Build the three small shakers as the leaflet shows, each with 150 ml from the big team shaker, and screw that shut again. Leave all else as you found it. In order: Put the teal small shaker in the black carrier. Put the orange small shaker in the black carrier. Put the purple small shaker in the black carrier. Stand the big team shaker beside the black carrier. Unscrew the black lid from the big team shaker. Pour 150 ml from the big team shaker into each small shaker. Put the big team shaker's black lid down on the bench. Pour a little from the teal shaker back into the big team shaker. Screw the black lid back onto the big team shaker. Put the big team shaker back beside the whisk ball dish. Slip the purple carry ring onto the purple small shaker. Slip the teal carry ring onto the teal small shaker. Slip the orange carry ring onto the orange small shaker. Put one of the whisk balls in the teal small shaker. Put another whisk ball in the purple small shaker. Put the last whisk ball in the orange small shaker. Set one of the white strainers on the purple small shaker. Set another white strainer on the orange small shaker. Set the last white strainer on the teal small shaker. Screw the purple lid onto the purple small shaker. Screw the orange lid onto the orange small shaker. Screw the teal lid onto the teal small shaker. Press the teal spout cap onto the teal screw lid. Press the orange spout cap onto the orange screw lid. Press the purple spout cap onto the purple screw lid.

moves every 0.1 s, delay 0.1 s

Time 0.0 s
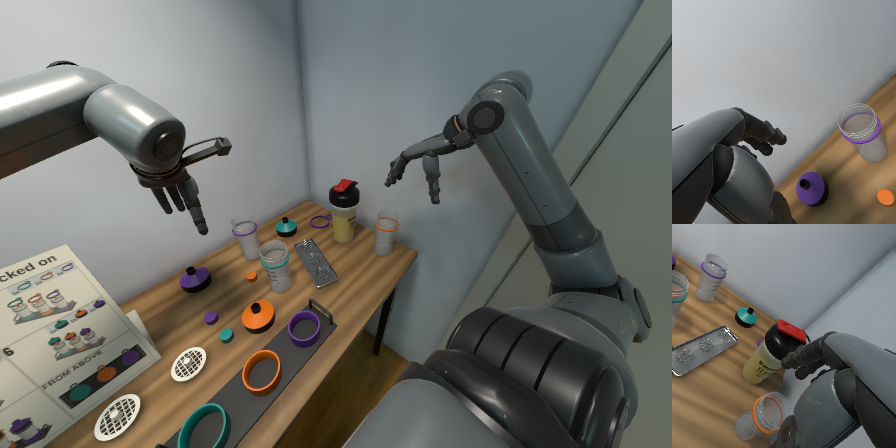C537 R543562366500600499433500574096t517487622i529606624m506607625r482607621e600577300 L425566346500600500567500426096t517513622i529394623m506393625r482393621e402528247 E458537

hold
R500499500 L500499500
R500496500e500496500 L500496500e500496500
R500492500e500492500 L500492500e500492500
R500488499e500488500 L500488500e500488500
R500485499e500485500 L500485499e500485500
R500481500e500482500 L500482499e500482500
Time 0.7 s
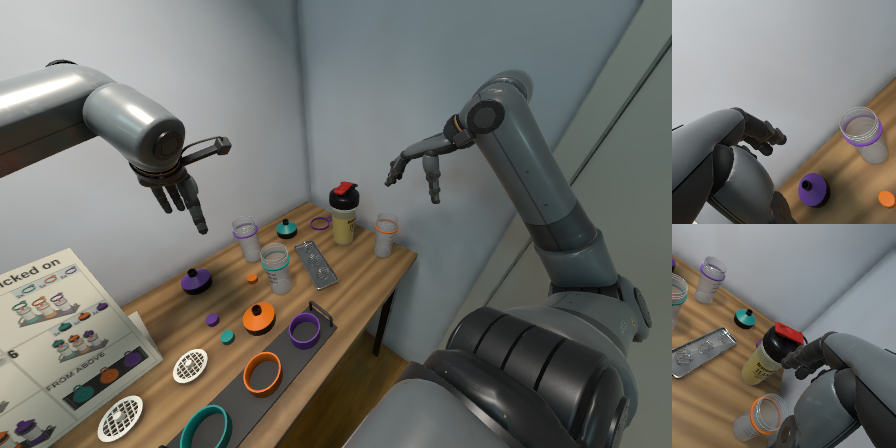C537 R543562366500600499433500574096t517487622i529606624m506607625r482607621e600577300 L425566346500600500567500426096t517513622i529394623m506393625r482393621e402528247 E458537

R500478500e500479501 L500479500e500480500
R500476500e500478502 L500475500e501478500
R500477500e500479502 L500476500e501479500
R500480499e500481501 L500480500e500481500
R500481499e500481500 L500481500e500481500
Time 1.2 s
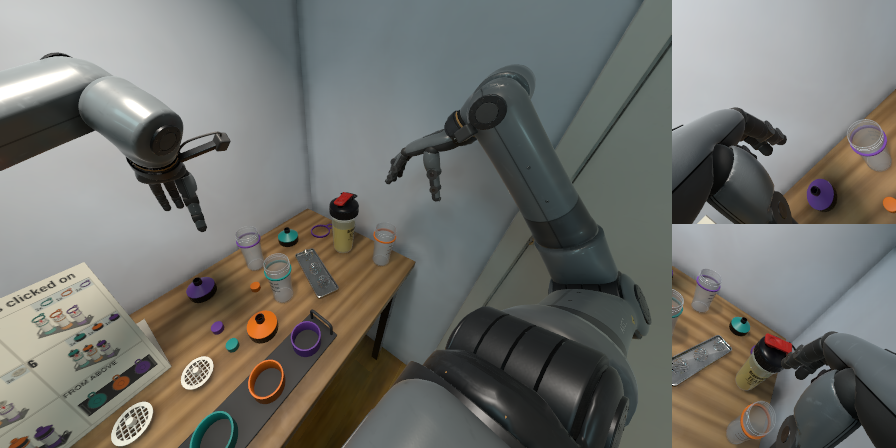C537 R543560366500600499433500574096t517487622i529606624m506607625r482607621e600576301 L425564346500600500567500426096t517513622i529394623m506393625r482393621e402527247 E458537

R500482500e500482499 L500482499e499481500
R500480500e500480500 L500480499e500480500
R500480500e500480500 L500480500e500481500
R500479500e500480500 L500479500e500480500
R500480500e500480499 L500481500e500480500
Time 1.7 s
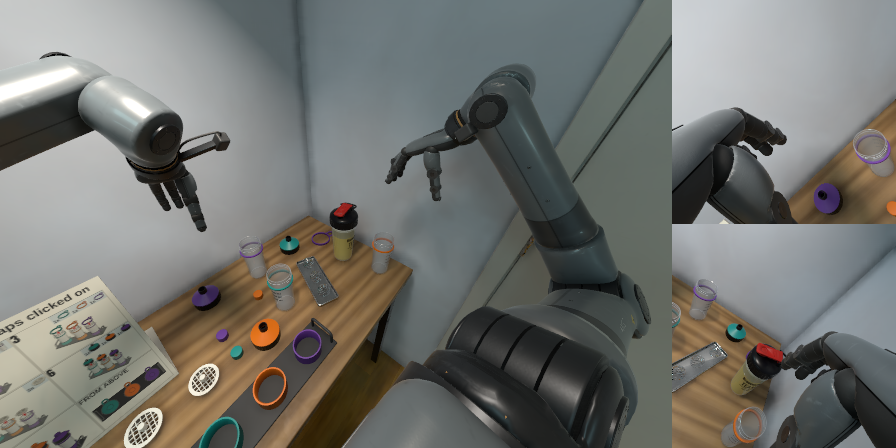C537 R543560366500600499433500574096t517487622i529606624m506607625r482607621e600576301 L425564346500600500567500426096t517513622i529394623m506393625r482393621e402527247 E458537

R500480499e500480500 L500480500e500479500
R500480499e500480500 L500480499e500480500
R500480500e500480500 L500480499e500480500
R500481500e500480499 L500481500e500481500
R499480500e500480500 L500479500e500480500
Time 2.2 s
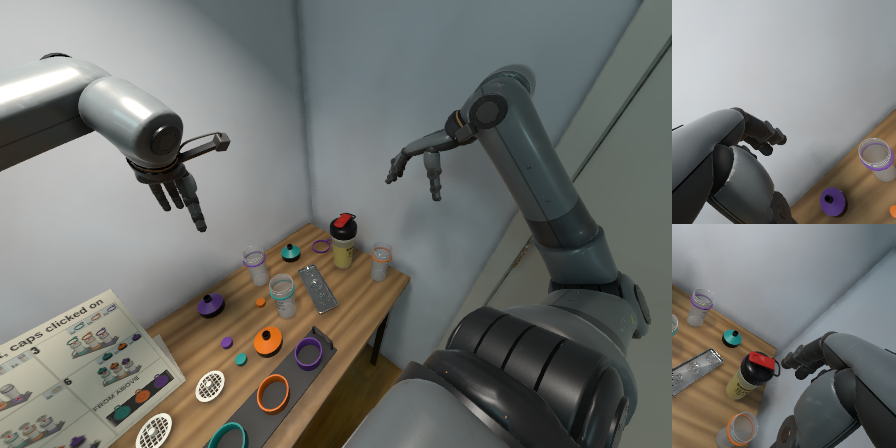C537 R543561366500600499433500574096t517487622i529606624m506607625r482607621e600576301 L425564346500600500567500426096t517513622i529394623m506393625r482393621e402527247 E458537

R500479500e500480500 L500479500e500480500
R500480500e500480500 L500480500e500480500
R500481499e500481499 L500482500e500480500
R500480499e500480500 L500480500e500479500
R500478500e500479501 L500478499e500479500
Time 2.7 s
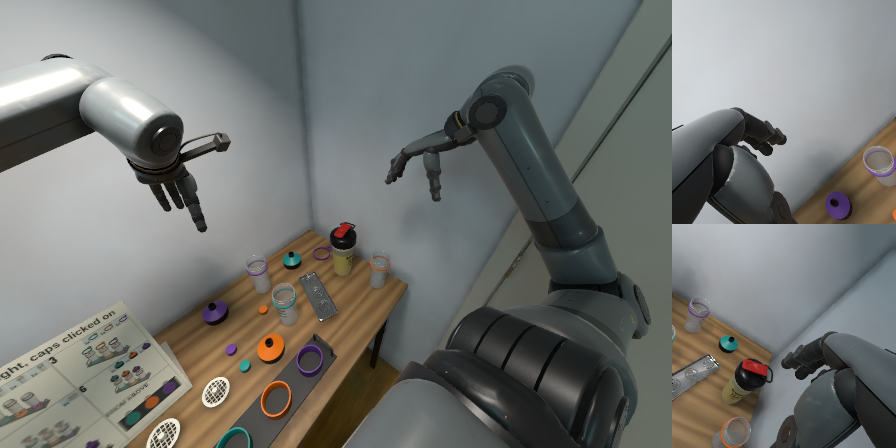C537 R543561366500600499433500574096t517487622i529606624m506607625r482607621e600576301 L425565346500600500567500426096t517513622i529394623m506393625r482393621e402527247 E458537

R500479500e500480500 L500479499e500480500
R500479500e500480500 L500479500e500480500
R500481500e500480499 L500481500e500480500
R500480500e500479500 L500479500e500479500
R500479499e500479500 L500479500e500479500
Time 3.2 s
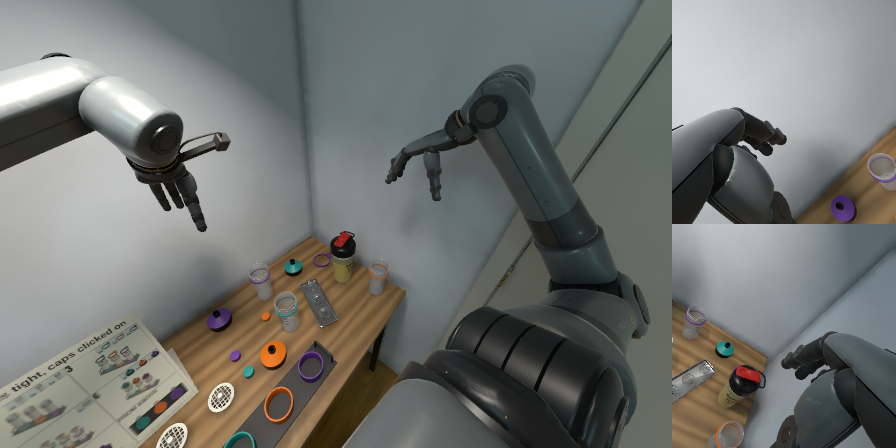C537 R543561366500600499433500574096t517487622i529606624m506607625r482607621e600576301 L425565346500600500567500426096t517513622i529394623m506393625r482393621e402527247 E458537

R500478499e500479500 L500479500e500479500
R500479500e500479500 L500479499e500479500
R500480500e500480500 L500480499e500480500
R500480500e500480500 L500480500e500481500
R500480500e500480500 L500480500e500480500
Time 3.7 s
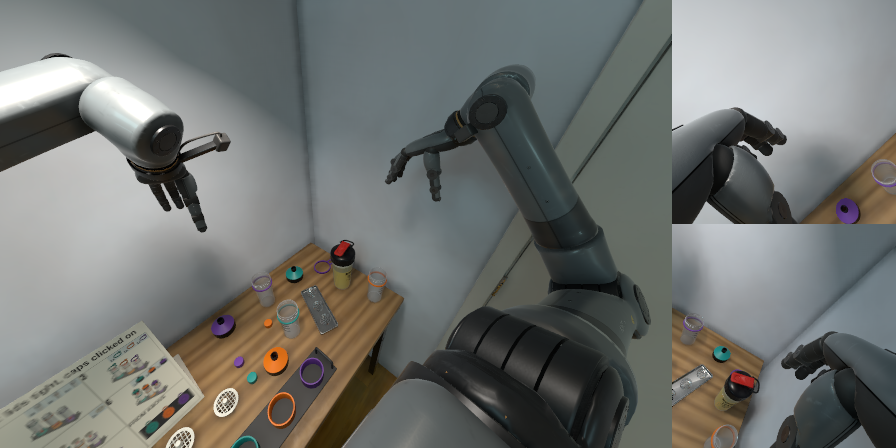C537 R543561366500600499433500574096t517487622i529606624m506607625r482607621e600576301 L425564346500600500567500426096t517513622i529394623m506393625r482393621e402527247 E458537

R500480500e500480500 L500480500e500480500
R500482499e500481499 L500482500e500481500
R500485499e500483497 L500485500e499482500
R500489500e500487497 L500489499e499486500
R499493500e500492499 L500493499e499491500
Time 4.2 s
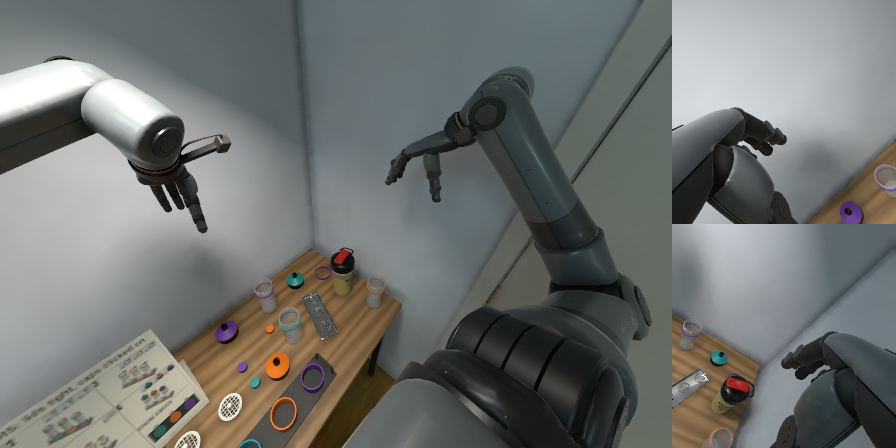C537 R543562366500600499433500574096t517487622i529606624m506607625r482607621e600577300 L425566346500600500567500426096t517513622i529394623m506393625r482393621e402528247 E458537

R499496500 L499497500
hold
R500499500
hold
hold
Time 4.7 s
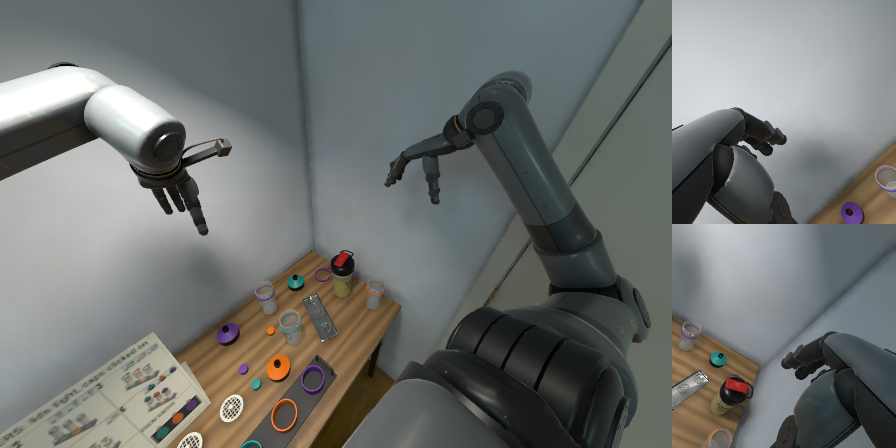C537 R543563366500600499433500574096t517487622i529606624m506607625r482607621e600578300 L425567346500600500567500426096t517513622i529394623m506393625r482393621e402528247 E458537

hold
R499501501
R496506504
R492513509499501500500
R488521514499502501500
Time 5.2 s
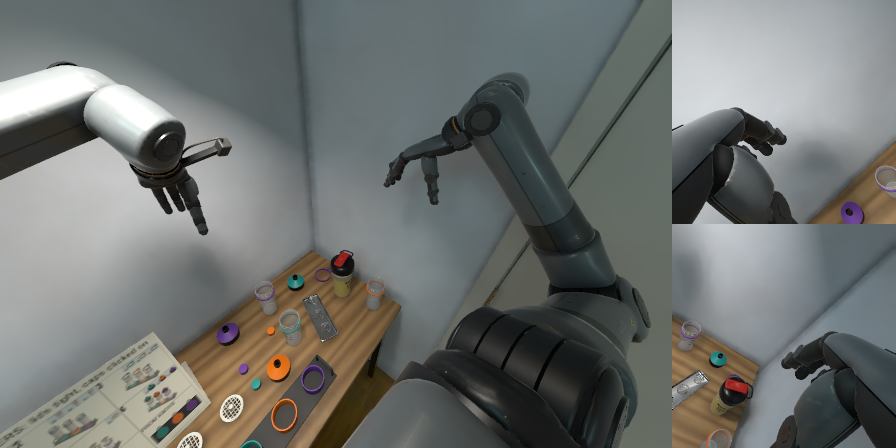C537 R542564367500600499433500574096t517487622i529606623m506607625r482607621e600578300 L425566346500600500567500426096t517513622i529394623m506393625r482393621e402528247 E458537

R483529517499503501500e496508502
R479537518e494511503
R475544519500502500500e494511503
R471550517e494511502
R469553512e493511502
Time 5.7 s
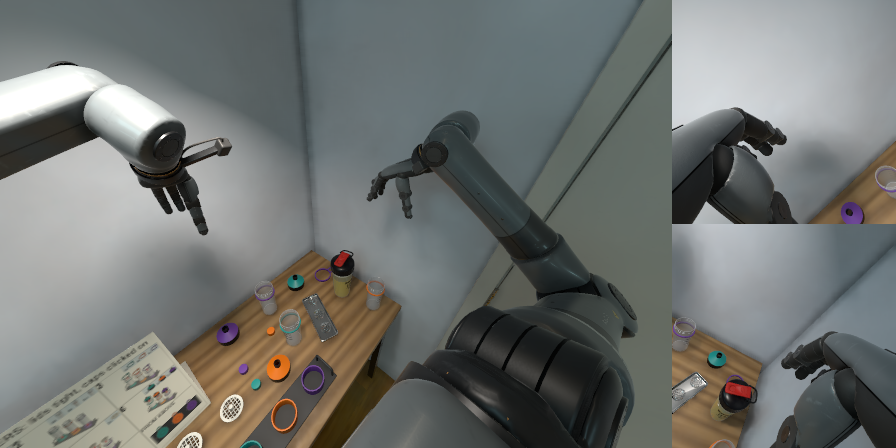C537 R532581376499600497436502577096t517487622i529606623m506607625r482607621e598581302 L425566346500600500567500426096t517513622i529394623m506393625r482393621e402528247 E458537

R467556507501499499500e493512501
R467557501502497499500
R467554496502496500500
R468550491502496500500
R471545488502495501500
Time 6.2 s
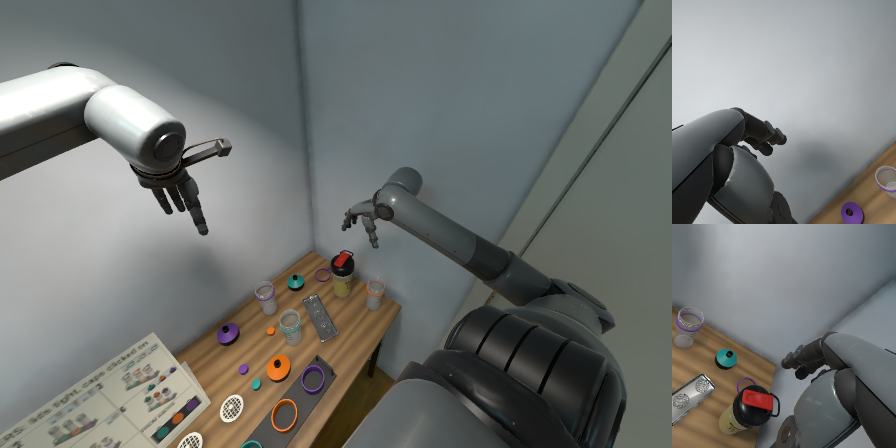C537 R515611379501600498433502575096t517487622i529606623m506607625r482607621e594587303 L425567346500600500567500426096t517513622i529394623m506393625r482393621e402528247 E458537

R475538486501494501500e497508498
R480530487501495501500e498504499
R486521489501497501500e499504498
R492512493500498501500e499503499
R496505497
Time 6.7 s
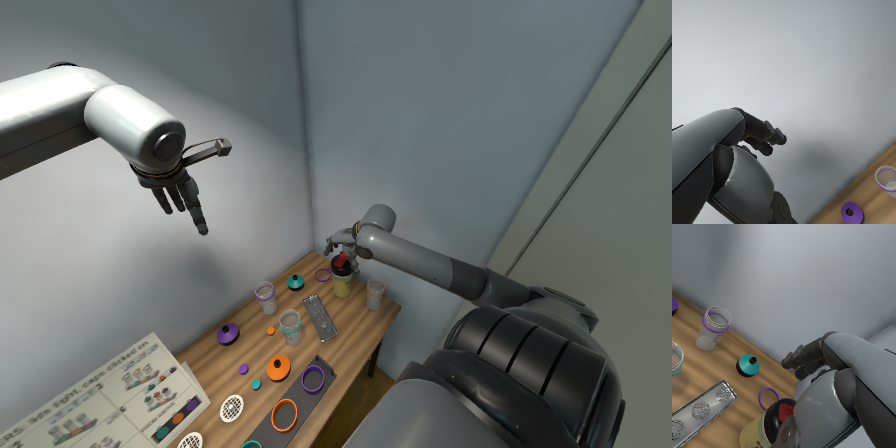C537 R503630373500600500428500569096t517487622i529606623m506607625r482607621e592591302 L425566346500600500567500426096t517513622i529394623m506393625r482393621e402528247 E458537

hold
hold
E501501
E516508
E544521
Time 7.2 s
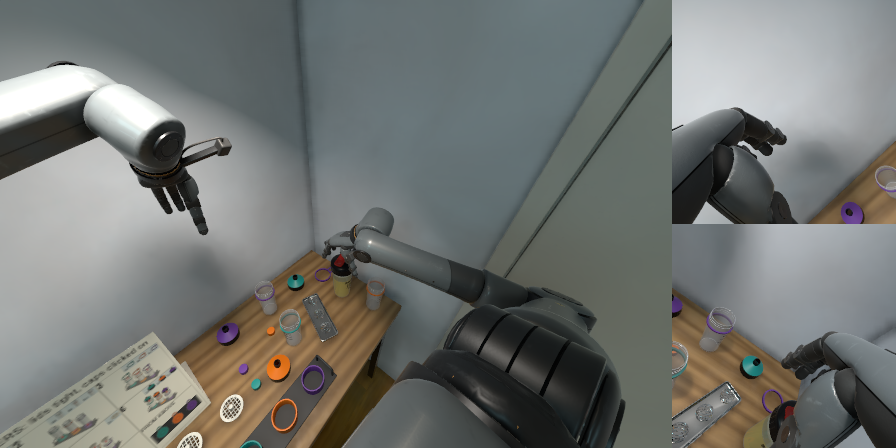C537 R502631372500600500427500568096t517487622i529606623m506607625r482607621e592591302 L425566346500600500567500426096t517513622i529394623m506393625r482393621e402528247 E458538

E578538
E605551
E618558
E613555
E590545
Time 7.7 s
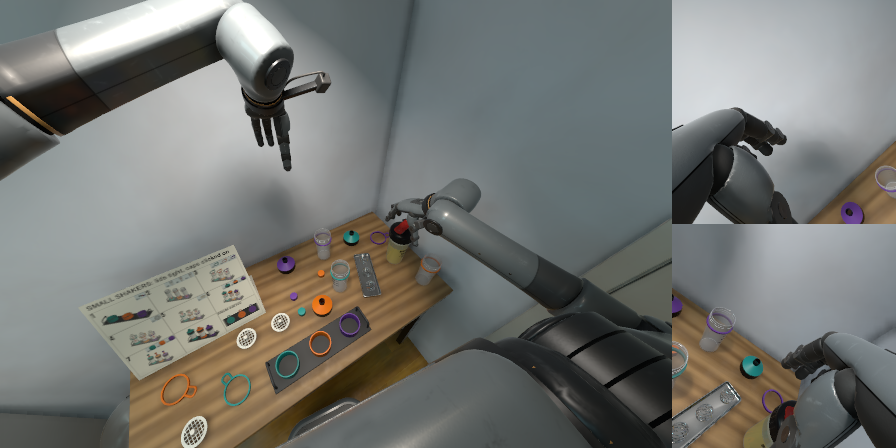C548 R558627362500600500460500592096t517487622i529606623m506607625r482607621e614587262 L478562368500600500532500405096t517513622i529394623m506393625r482393621e417524287 E482549

E556528
hold
hold
hold
hold
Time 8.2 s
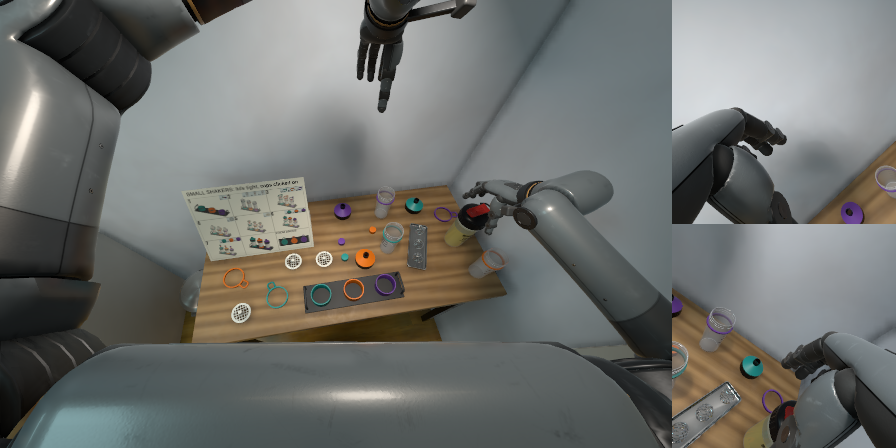C558 R597624339500600500491500600096t517487622i529606623m506607625r482607621e617584226 L523559370500600500500500400096t517513622i529394623m506393625r482393621e439521312 E500558

hold
hold
hold
B500500505
B500500513
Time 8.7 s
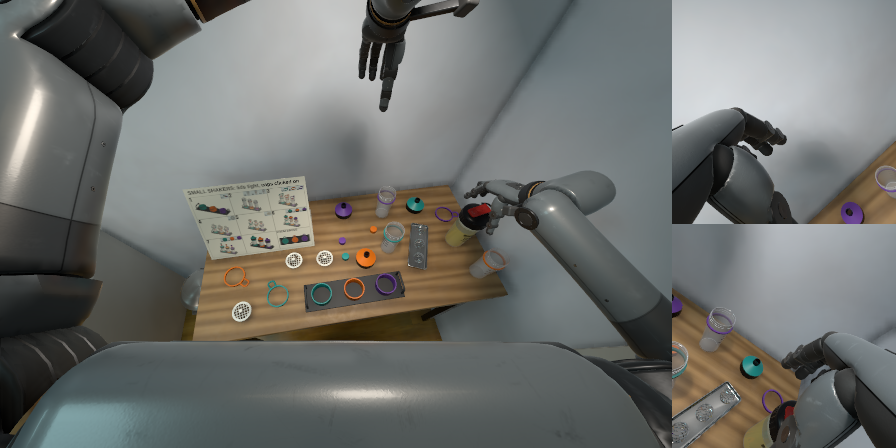C558 R597624338500600500492500600096t517487622i529606623m506607625r482607621e617584226 L523559370500600500500500400096t517513622i529394623m506393625r482393621e439521312 E500558

B499500524
B498500534
R497499500 L497499500 B498500543
R497499500 B499500551
L497500500 B498500557
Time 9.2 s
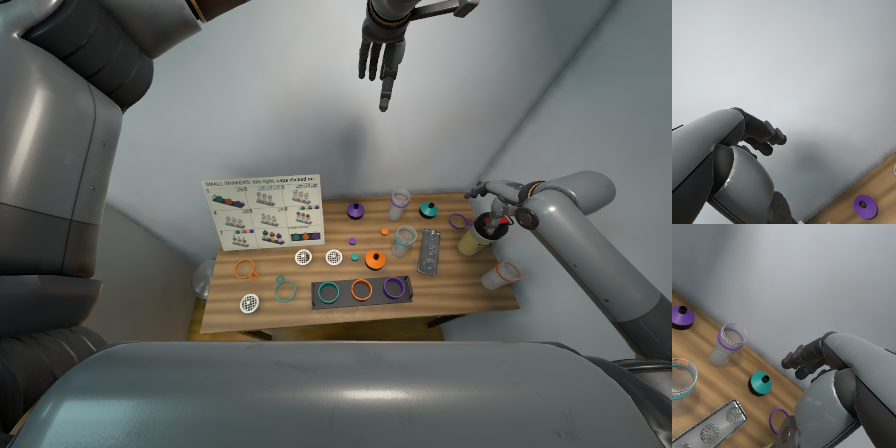C558 R597624338499600500491500600096t517487622i529606623m506607625r482607621e617584229 L523559370500600500500500400096t517513622i529394623m506393625r482393621e437521311 E500558

B498500563
B498500568
B497500574
R499499500 B497500578
R498499500 L498499499 B497500580
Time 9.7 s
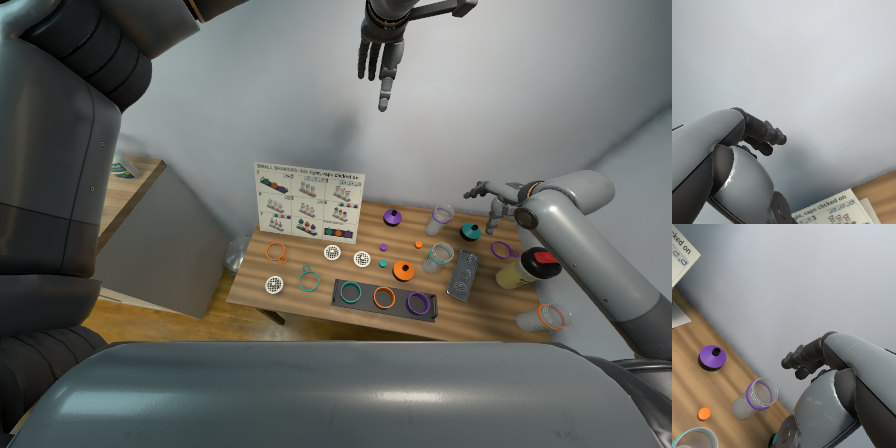C558 R597624338499600500492500600096t517487622i529606623m506607625r482607621e617584230 L523559370500600500500500400096t517513622i529394623m506393625r482393621e436521310 E500558

B497500581
B497500582
B497500580
B497500578
B498500575
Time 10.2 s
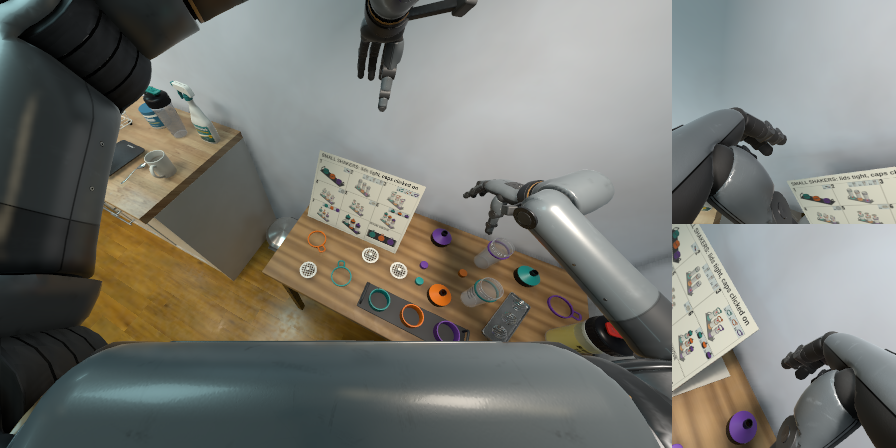C558 R597624339500600500492500600096t517487622i529606623m506607625r482607621e618584226 L523559370500600500500500400096t517513622i529394623m506393625r482393621e439521312 E500558

B498500570
B498500564
R501500499 B498500558
B498500551
L502499499 B498500542
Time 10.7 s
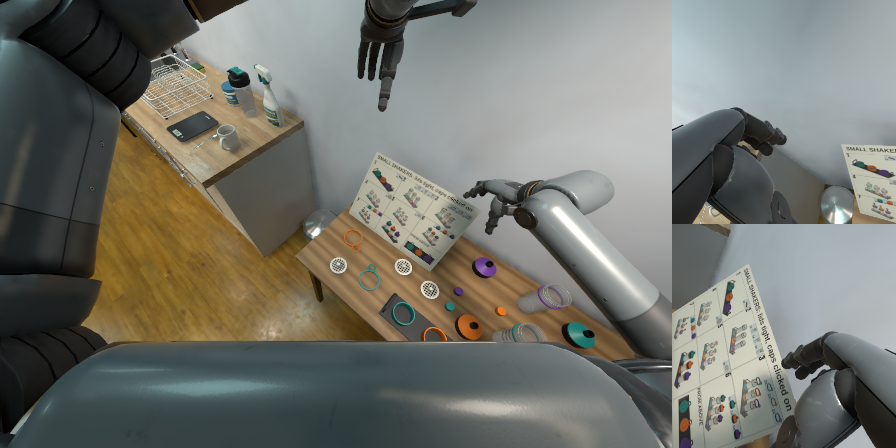C558 R597624338500600500492500600096t517487622i529606623m506607625r482607621e618584226 L523559370500600500500500400096t517513622i529394623m506393625r482393621e439521312 E500558

B498500533
R501500499 L502500499 B499500524
B500500515
R502500499 L502500499 B499500506
B492500501
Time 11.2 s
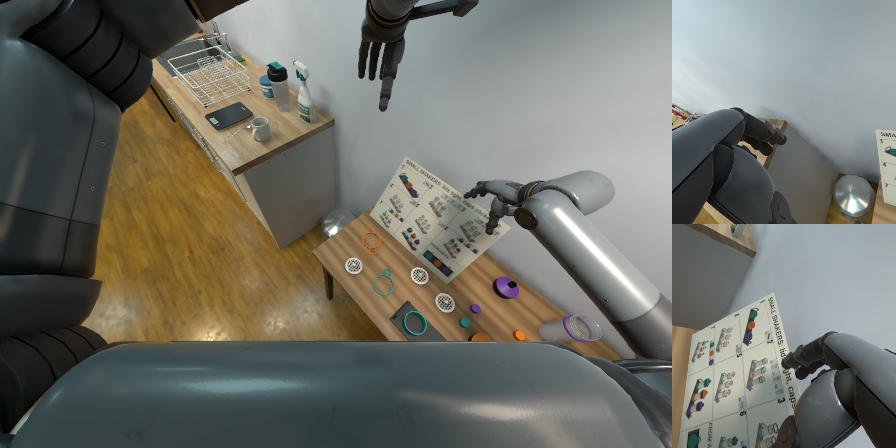C558 R597624338500600500492500600096t517487622i529606623m506607625r482607621e618584226 L523559370500600500500500400096t517513622i529394623m506393625r482393621e439521313 E500558

B479500499
B464500500
B452500500
L499495488 B446500501
B443500501
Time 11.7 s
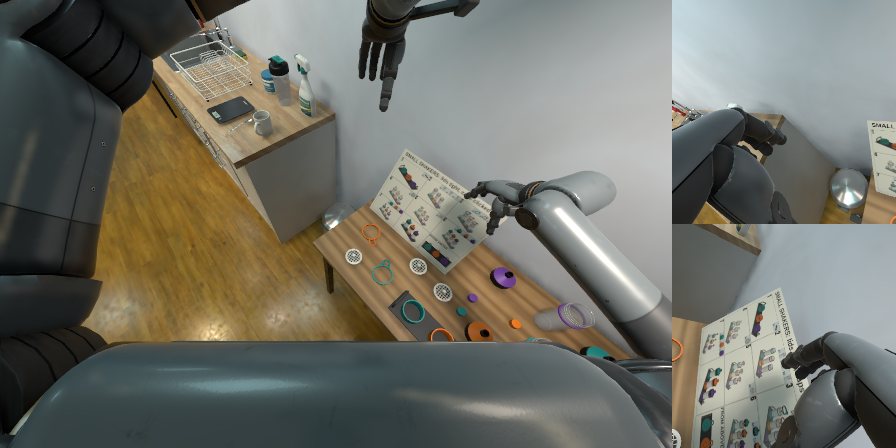C558 R597625337500600499492501600096t517487622i529606623m506607625r482607621e617584223 L523560370500600499500499400096t517513622i529394623m506393625r482393621e439521309 E500558

B445500501
B452500501
B464500501
B478500501
B492500499
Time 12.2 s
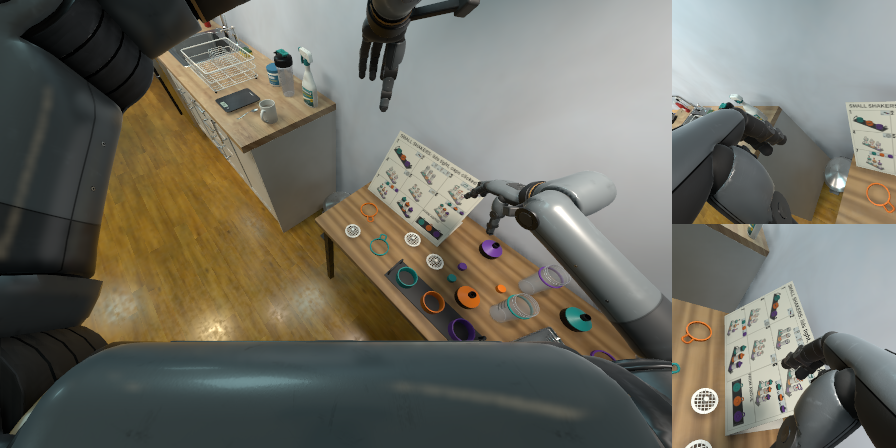C557 R597624339500600500492500600096t517487622i529606623m506607625r482607621e617584228 L523559370500600501500501400096t517513622i529394623m506393625r482393621e439521314 E500558

B501500493
B504500482
B506500470
L503499498 B508499459
R503500497 B509499450
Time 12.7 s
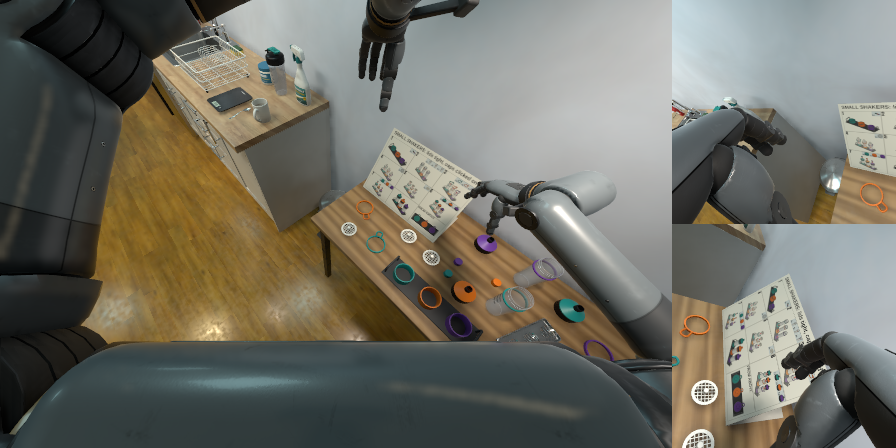C558 R597624338500600499492501600096t517487622i529606623m506607625r482607621e618584225 L523560370500600500500500400096t517513622i529394623m506393625r482393621e440521312 E500558

R503500497 B510499443
L502500500 B512499438
B513499432
B514499427
B515499423
